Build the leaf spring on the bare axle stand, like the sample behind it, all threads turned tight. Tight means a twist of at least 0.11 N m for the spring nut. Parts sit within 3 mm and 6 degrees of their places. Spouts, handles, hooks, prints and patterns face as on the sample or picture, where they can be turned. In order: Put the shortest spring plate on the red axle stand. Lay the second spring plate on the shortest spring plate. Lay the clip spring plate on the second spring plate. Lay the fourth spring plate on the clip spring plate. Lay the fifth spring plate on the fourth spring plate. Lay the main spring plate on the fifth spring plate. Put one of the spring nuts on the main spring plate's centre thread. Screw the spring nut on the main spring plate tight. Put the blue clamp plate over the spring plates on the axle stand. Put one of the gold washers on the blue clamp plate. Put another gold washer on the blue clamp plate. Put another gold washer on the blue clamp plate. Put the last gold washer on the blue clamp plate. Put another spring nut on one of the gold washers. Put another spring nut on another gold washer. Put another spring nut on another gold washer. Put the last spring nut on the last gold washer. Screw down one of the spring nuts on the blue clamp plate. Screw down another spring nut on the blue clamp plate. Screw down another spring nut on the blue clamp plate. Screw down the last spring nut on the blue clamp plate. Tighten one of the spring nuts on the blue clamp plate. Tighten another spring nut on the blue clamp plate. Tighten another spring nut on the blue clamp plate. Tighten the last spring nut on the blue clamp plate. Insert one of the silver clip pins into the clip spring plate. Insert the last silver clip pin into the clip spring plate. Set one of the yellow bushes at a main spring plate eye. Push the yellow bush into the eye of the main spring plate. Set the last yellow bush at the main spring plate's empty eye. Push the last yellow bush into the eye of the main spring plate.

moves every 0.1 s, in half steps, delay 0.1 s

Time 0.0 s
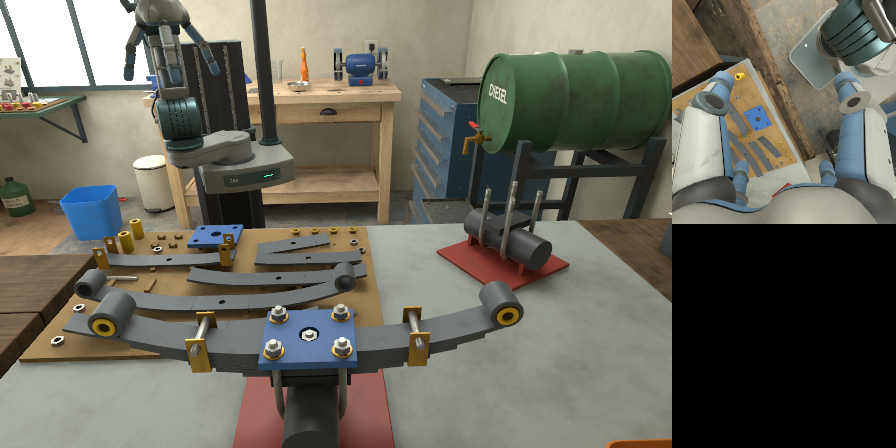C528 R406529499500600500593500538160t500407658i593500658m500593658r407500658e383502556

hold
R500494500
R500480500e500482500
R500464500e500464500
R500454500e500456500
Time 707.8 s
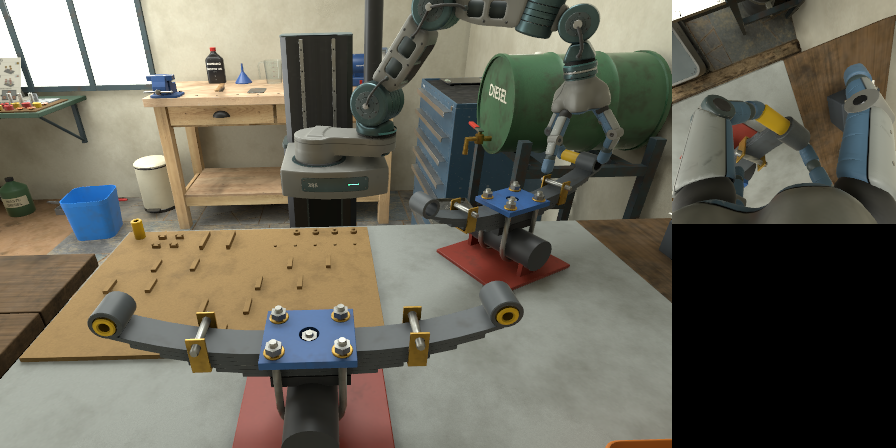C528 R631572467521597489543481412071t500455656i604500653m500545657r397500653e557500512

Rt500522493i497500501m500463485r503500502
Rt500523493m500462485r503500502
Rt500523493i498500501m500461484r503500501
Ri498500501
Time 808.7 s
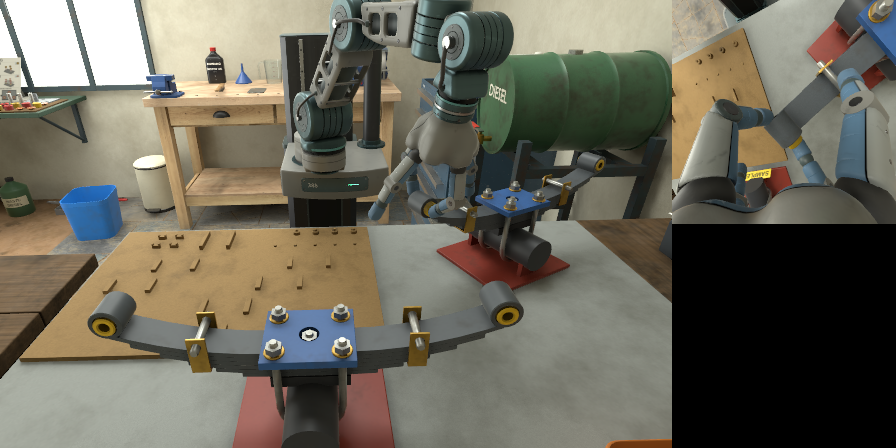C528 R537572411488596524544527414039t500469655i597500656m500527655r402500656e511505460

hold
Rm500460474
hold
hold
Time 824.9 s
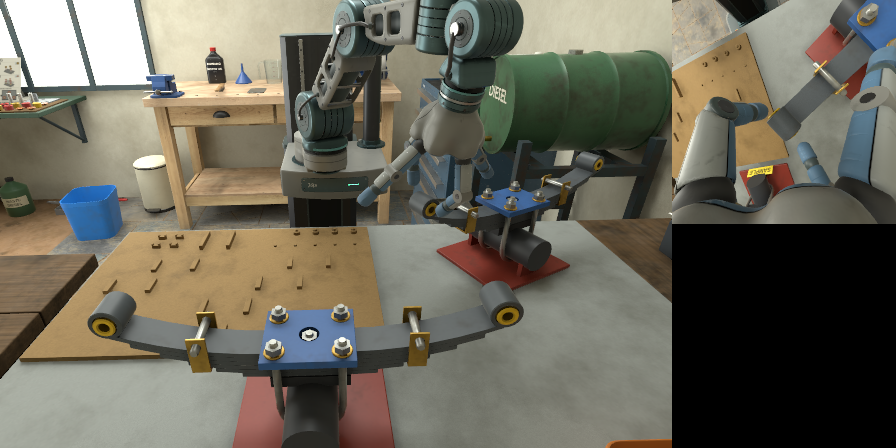C528 R538567410488596524543526414063t500459657i623500639m500541657r376500638e512506459

R498468504486500493500
R498482501492500495500
hold
hold
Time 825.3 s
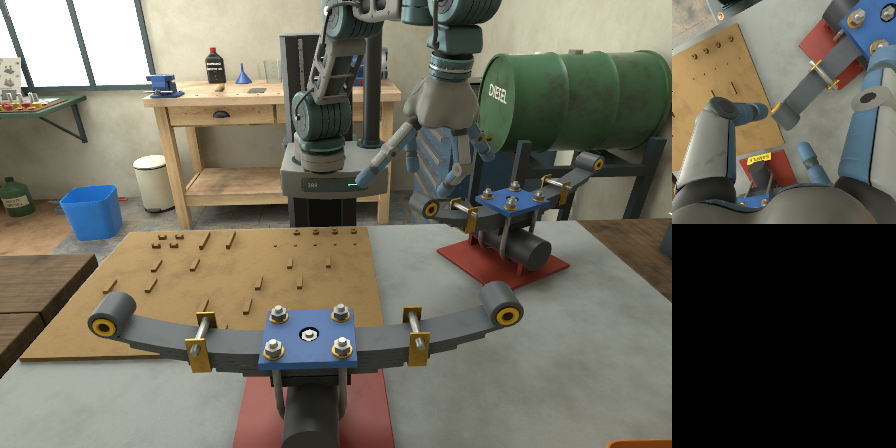C528 R537561410493599513544514411063t500459657i624500638m500541657r376500638e508500466

hold
hold
hold
R507500503499500498500t500501500m500499500
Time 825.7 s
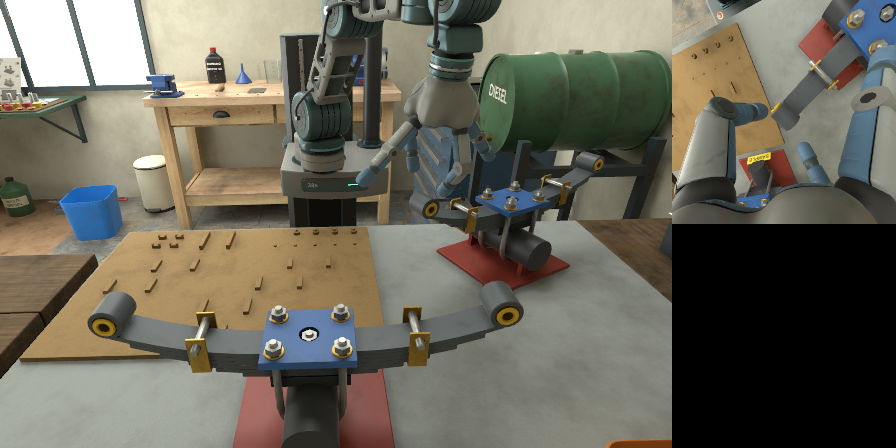C528 R537561410493599513544514411063t500459657i624500638m500541657r376500638e508500466

R514500507
R531502515498500497500e538496518
R540504522495500496500e543504515
R554504532495500496500
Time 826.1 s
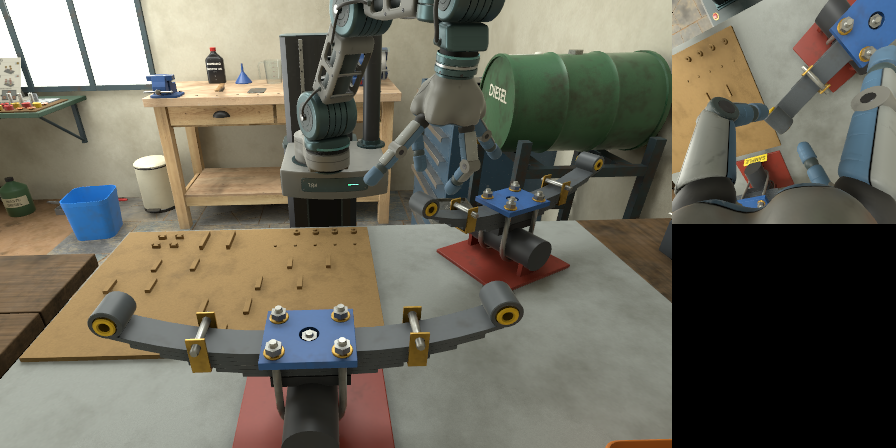C528 R543560413496599511544511411061t500460657i624500638m500540657r376500638e514500468

R566506543492500495500
R583506551490500492500
R593504556490500492500
R593504556492500491500
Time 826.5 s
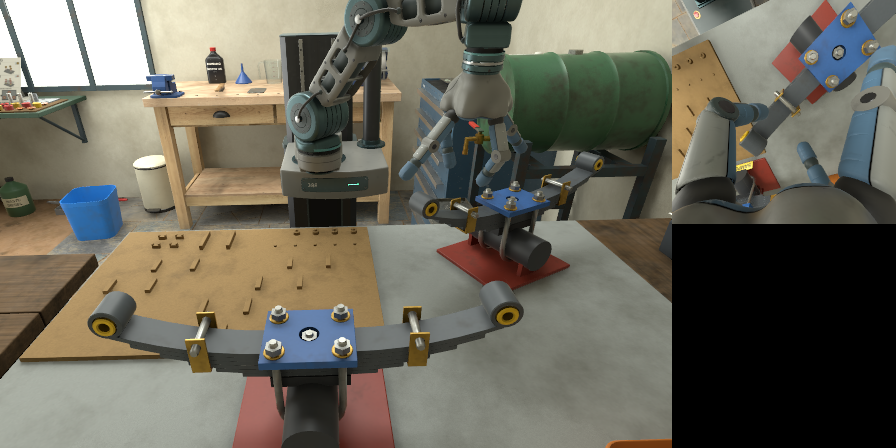C528 R558561421501600505544504410061t500460657i624500638m500540657r376500638e519504470

R594504554492500491500
R593504552492502491500e538530526
R594504554491500489500e533530529
R591502553491500489500e536530529
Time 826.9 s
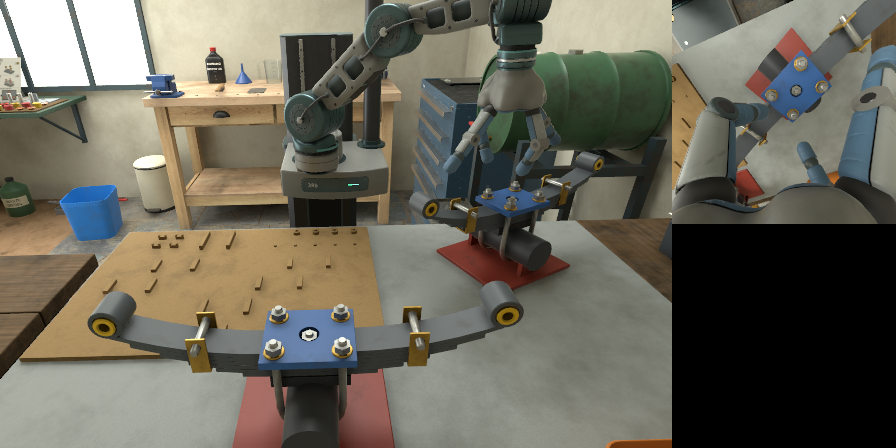C528 R578562432507600498544495410061t500460657i624500638m500540657r376500638e529510475

R591502553491500489500e544526531
R594504554491500489500e545526533
R593504552491500489500
R591502553491500489500
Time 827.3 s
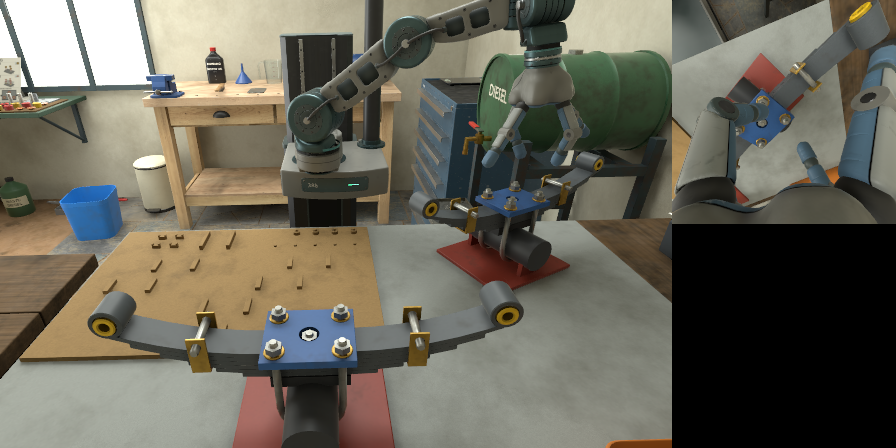C528 R598563443514599491543486411061t500460657i624500638m500540657r376500638e538515482

R593502552489500490500
R593502552489500490500
R590502551491500489500
R582502547491500489500
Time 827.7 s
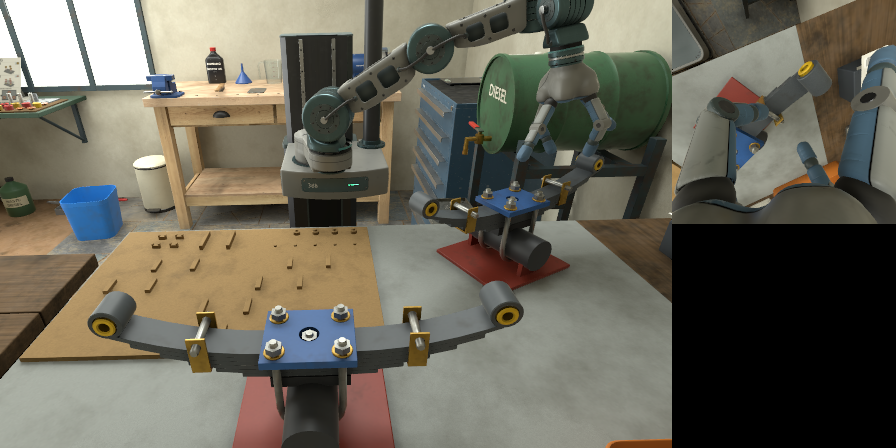C528 R619564454520597484542477412061t500460657i624500638m500540657r376500638e550519490

R571502540492500491500
R553502530494500494500
R532500517497500495500
R515500509498500497500
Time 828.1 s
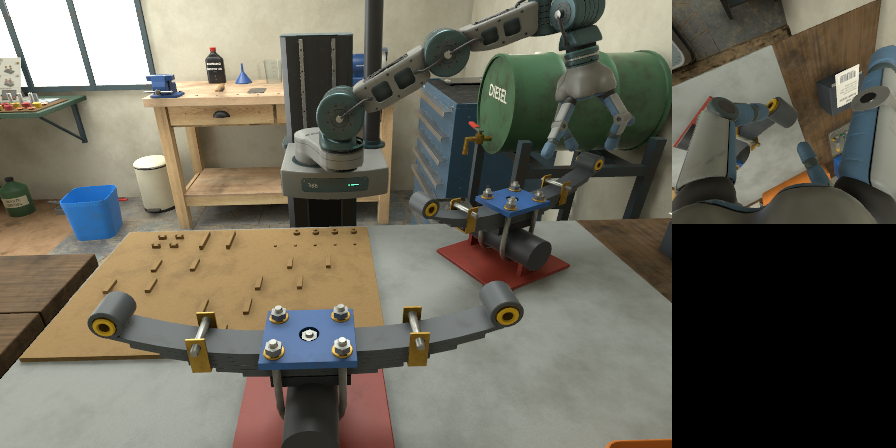C528 R633564462525595479540471413061t500460657i624500638m500540657r376500638e559522497

hold
hold
hold
hold
hold
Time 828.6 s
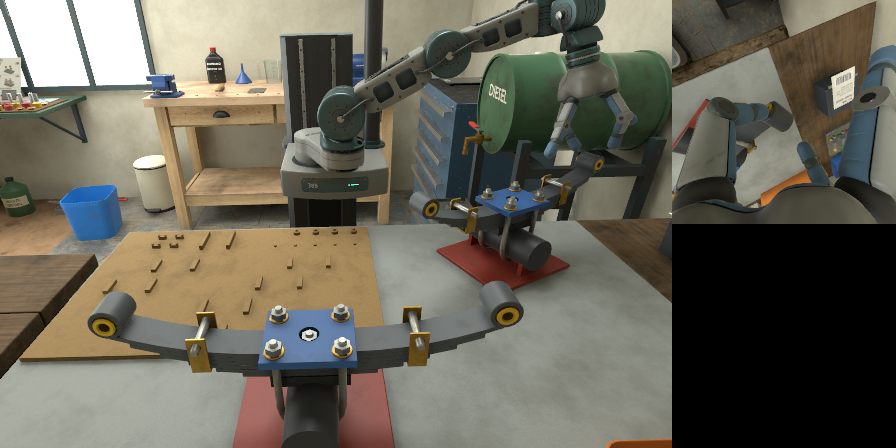C528 R634564463526594479540469413061t500460657i624500638m500540657r376500638e560523498

R500512500
R499526498
R498528497
R497522499
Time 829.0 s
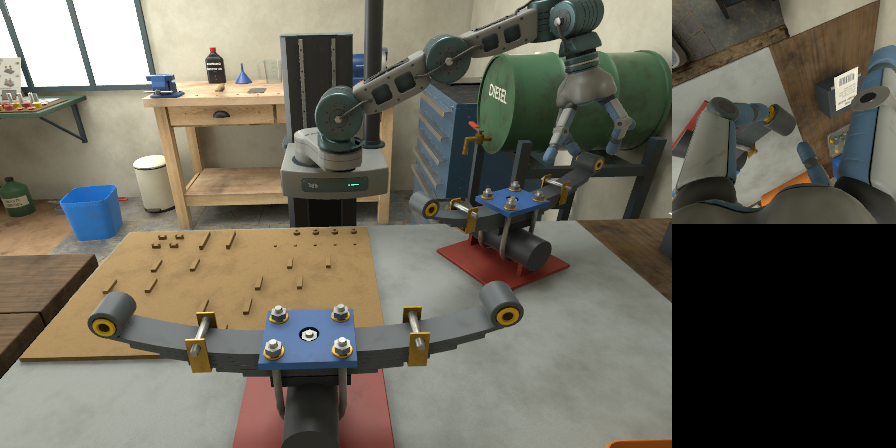C528 R634568462526594479540470413061t500460657i624500638m500540657r376500638e560525497

R498518501
R500516500
hold
R500502500
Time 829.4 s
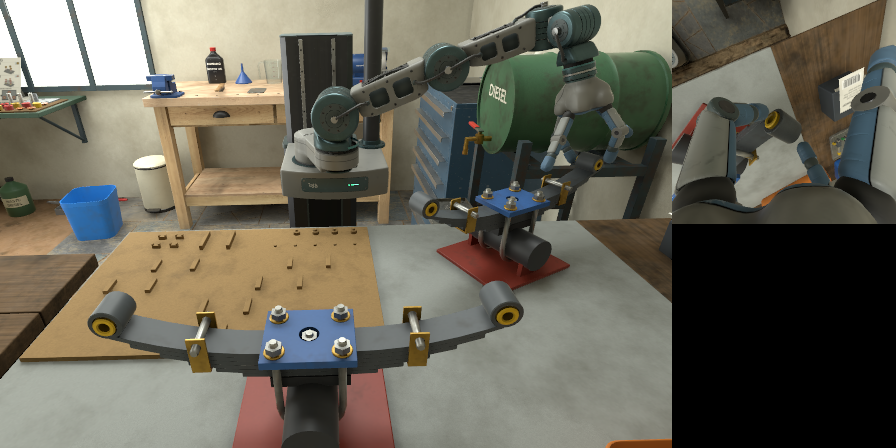C528 R633571462526594479540469413061t500460657i624500638m500540657r376500638e560530497

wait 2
Rt500504500m500495500
hold
Rt500504500
Rt500504500m500495500
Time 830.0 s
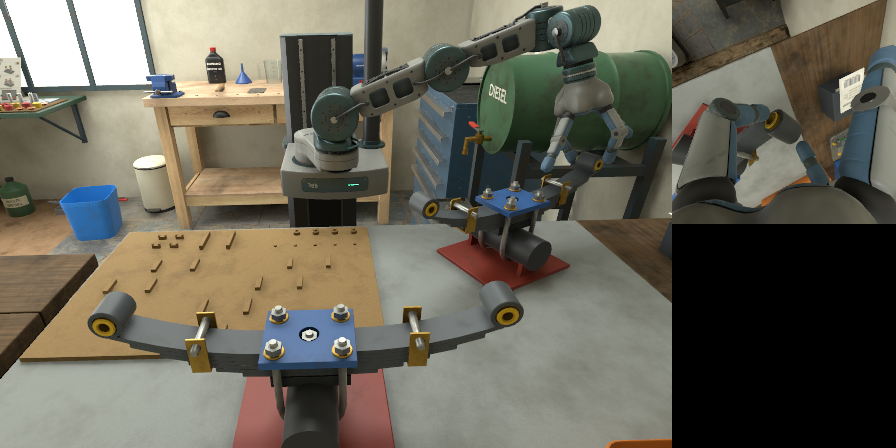C528 R634572462526594479540470413055t500463657i624500638m500537657r376500638e560530497

Rt500504500m500495500
Rt500504500
Rt500504500m500495500
Rt500504500m500495500
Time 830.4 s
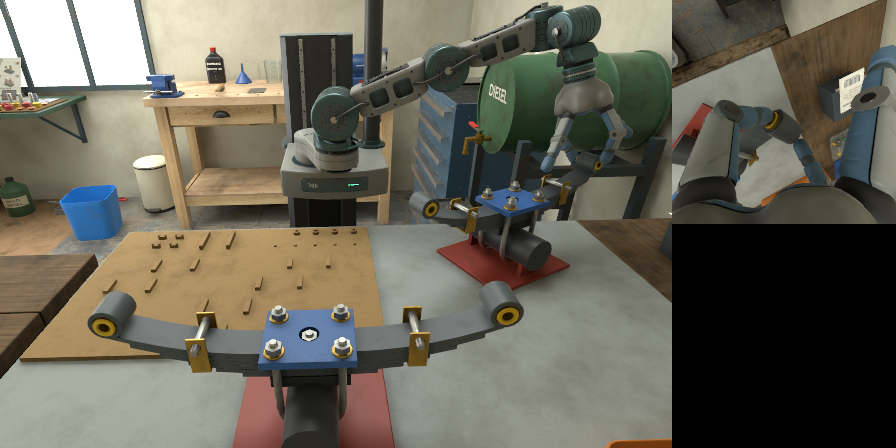C528 R634571462526594479540470413046t500467657i624500638m500532657r376500638e560530497

Rt500499500
Rt500502499m500497498
Rt500507497i498500502m500489495r503500502
Rt500513495i495500505m500481491r506500505
Rt500515494i493500506m500477489r507500506
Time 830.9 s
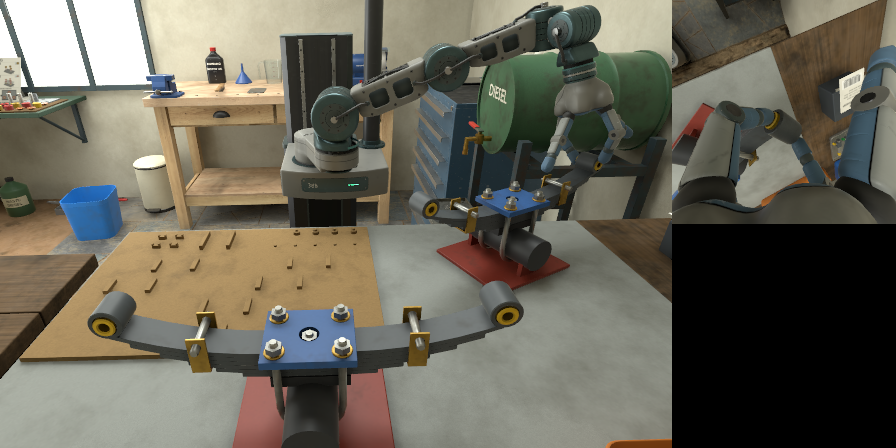C528 R634572462526594479540470413040t500470657i623500639m500529657r377500639e560530497

Ri493500506m500477489r507500505
R497500499500498500500i493500506m500477489r507500505
Ri493500505r507500505
R499498498500500500500i494500504r507500505
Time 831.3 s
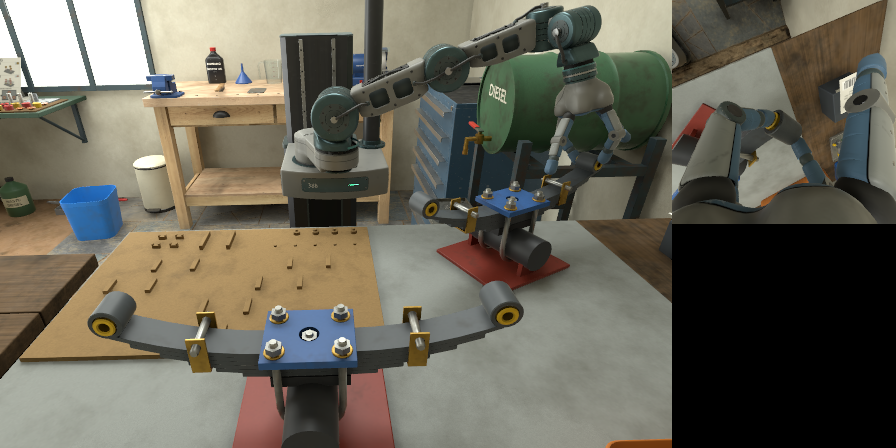C528 R634572463526594479540470414038t500471656i615500646m500528657r385500645e560530497

Ri495500503r507500505
Ri494500504r507500505
Ri493500504r507500504
Ri493500504r508500504
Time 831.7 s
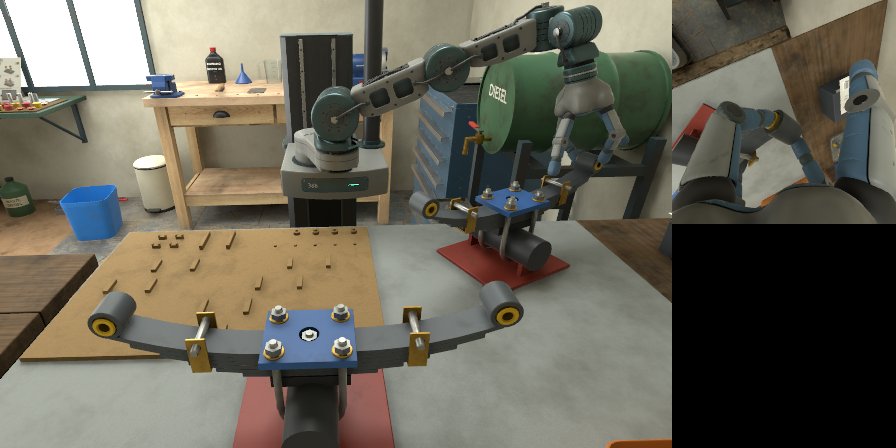C528 R634572462525595479540470413037t500471656i608500650m500528657r393500651e560530496

R497500499497500499500t500521490i497500502m500465479r504500502
R499500498496500498500t500529484i496500502m500455468r504500502
R499500498495500496500t500529483m500454466r503500502
R499498498496500498500i498500501m500454466r503500502
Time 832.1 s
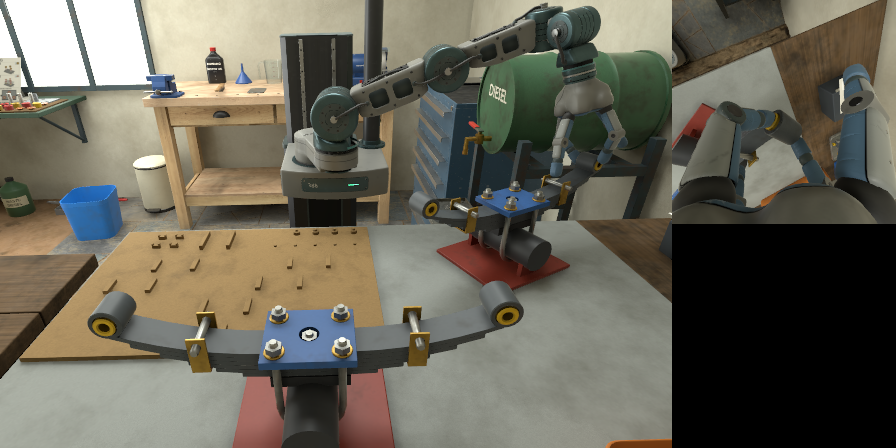C528 R634572462526594478540469414036t500472655i603500654m500527657r399500654e560530497

Rt500529484i498500501r503500501
Ri497500501
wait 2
R499498498496500498500
R499498498493500497500
